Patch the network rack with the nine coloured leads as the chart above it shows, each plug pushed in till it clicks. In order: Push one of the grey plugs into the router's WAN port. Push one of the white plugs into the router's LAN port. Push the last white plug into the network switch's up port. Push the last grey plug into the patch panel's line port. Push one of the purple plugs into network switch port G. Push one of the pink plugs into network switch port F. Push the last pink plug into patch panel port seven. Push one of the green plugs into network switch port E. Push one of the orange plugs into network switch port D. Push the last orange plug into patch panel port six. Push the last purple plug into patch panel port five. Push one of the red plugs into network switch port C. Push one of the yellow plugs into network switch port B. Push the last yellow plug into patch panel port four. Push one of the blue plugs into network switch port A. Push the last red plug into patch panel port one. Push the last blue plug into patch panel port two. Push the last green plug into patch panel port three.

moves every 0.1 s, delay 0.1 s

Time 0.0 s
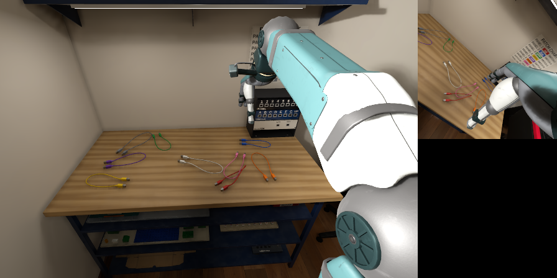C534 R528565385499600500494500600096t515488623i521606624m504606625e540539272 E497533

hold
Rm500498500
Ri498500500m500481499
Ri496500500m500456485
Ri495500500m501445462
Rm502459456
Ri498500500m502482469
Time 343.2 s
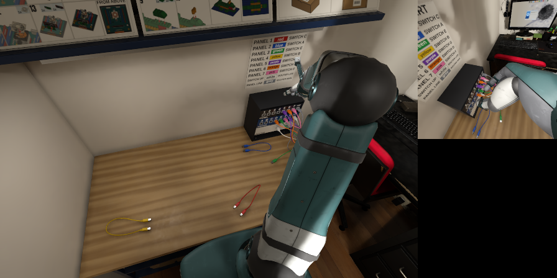C549 R585626421463573557592524529013t515526625i516566625m506544574e549543307 E485549

R481539471494484487500
R479543468493482486500
R478545468493482486500
R478545469494481486500
R478545468494481486500
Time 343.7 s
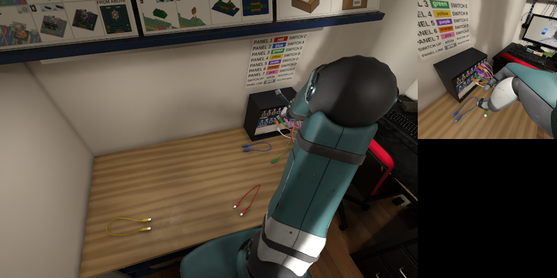C549 R576647405467586538584508554013t515526625i516566625m506544574e547542306 E485549

R478544468494481486500
R478544468494481486500
R477545468494480486500
R477545468494480486500
R477545468494480486500
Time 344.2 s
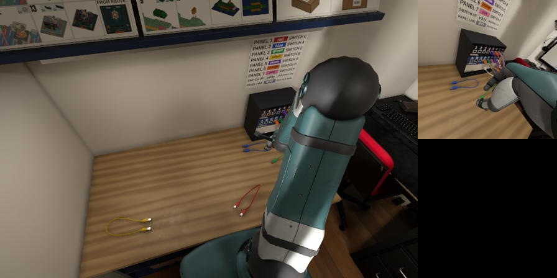C549 R564673386482597519558495581013t515526625i516566625m506544574e548546313 E485549

R477545468495479486500
R476546467495478486500
R476546467495478486500
R477546467496478486500
R477546467496477486500
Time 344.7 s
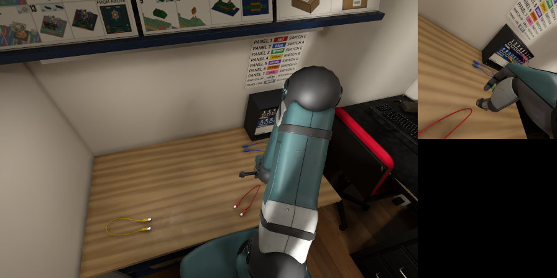C549 R553698367504600506519493598013t515526625i516566625m506544574e548559330 E485549

R478543468497478487500
R480537472498480489500
R484529478498484491500
R489522484499488494500
R493512491499494497500
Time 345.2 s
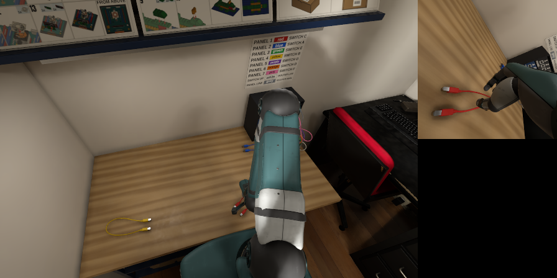C549 R544719351525596507480499598013t515526625i516566625m506544574e543584347 E485549

hold
R499500500500500500500
R500500500
hold
R500500500500499500500
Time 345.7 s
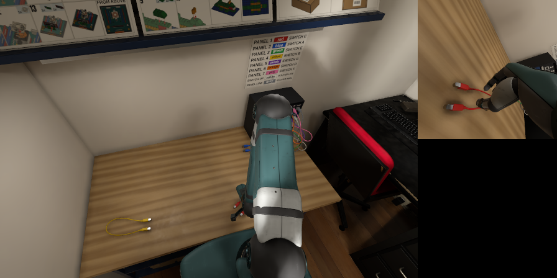C549 R542723349528596508474500597013t515526625i516566625m506544574e542588349 E485549

R497501499501496497500
R493503497502491495500
R490505496504487492500
R488507496505484490500
R487508495506483489500
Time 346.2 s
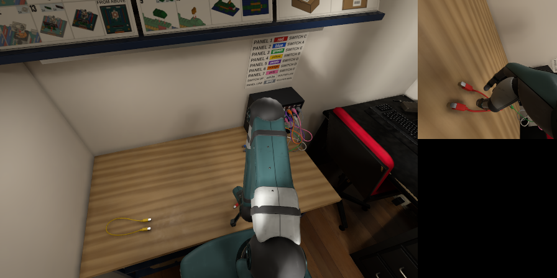C549 R539724348535592517459499591013t515526625i516566625m506544574e538593351 E485549

R488509494506484489500
R490512495505487491500
R492514497504490494500
R495512499502494496500
R498509499
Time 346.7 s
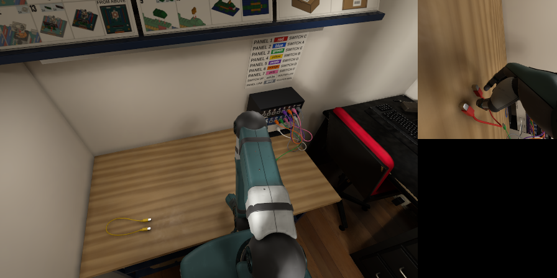C549 R534730347543583534438500578013t515526625i516566625m506544574e531607354 E485549

hold
R500501500501500500500
R500500500
R500500500500500500500
Rt500506499i500497500
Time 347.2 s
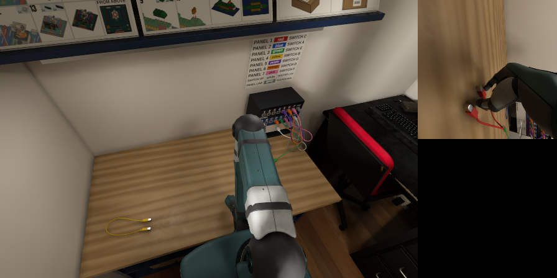C549 R534732347543583536437500578013t515526625i516566625m506544574e530611354 E485549

hold
Rt500506500i500497501
R500500503497504504500i500496500
R501499506494509508500t500503500i500495500
R502499508492514512500t500505500i500494500
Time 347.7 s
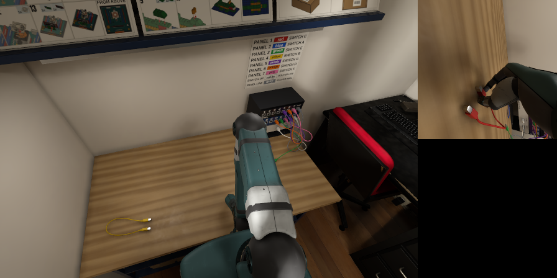C549 R534732347541586531441500580005t515533625i516562626m506544574e530609354 E485549

R502499509491518515500t500505500i500495500
R502499509492520516500t500501500i500499500
R502500508494521516500t501504498i501497498m500500498
R503501507495522516500m500500497
R503501506496522515500t502507498i500495499m500500497
